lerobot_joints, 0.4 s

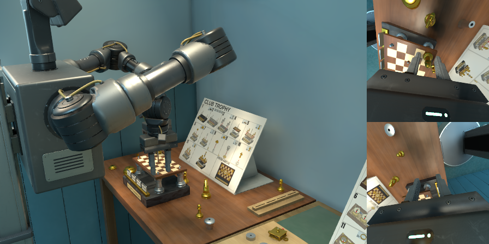R joints 109 1 -109 128 -64 5 129, 350 -40 171, 0 0 -100, -100 7 0, 40. L joints 101 33 -114 114 -70 1 86, 472 236 124, 0 0 -100, 99 11 0, 36. Torso joints 735. Base. Camera -112 -1057 674, 46 84 -30, 87 -49 -4
{"right_j1.pos": 109.4, "right_j2.pos": 0.7, "right_j3.pos": -108.8, "right_j4.pos": 127.6, "right_j5.pos": -64.0, "right_j6.pos": 4.6, "right_j7.pos": 128.6, "right_grip.pos": 37, "left_j1.pos": 100.7, "left_j2.pos": 33.4, "left_j3.pos": -113.9, "left_j4.pos": 114.3, "left_j5.pos": -69.9, "left_j6.pos": 0.8, "left_j7.pos": 85.6, "left_grip.pos": 33, "t1.pos": 734.7, "forward.pos": 0.0, "left.pos": 0.0, "turn_left.pos": 0.0}

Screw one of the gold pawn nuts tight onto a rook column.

{"right_j1.pos": 109.4, "right_j2.pos": 0.8, "right_j3.pos": -108.8, "right_j4.pos": 127.7, "right_j5.pos": -64.0, "right_j6.pos": 4.5, "right_j7.pos": 128.6, "right_grip.pos": 37, "left_j1.pos": 100.4, "left_j2.pos": 33.2, "left_j3.pos": -114.3, "left_j4.pos": 114.1, "left_j5.pos": -69.6, "left_j6.pos": 0.4, "left_j7.pos": 132.9, "left_grip.pos": 33, "t1.pos": 735.0, "forward.pos": 0.0, "left.pos": 0.0, "turn_left.pos": 0.0}
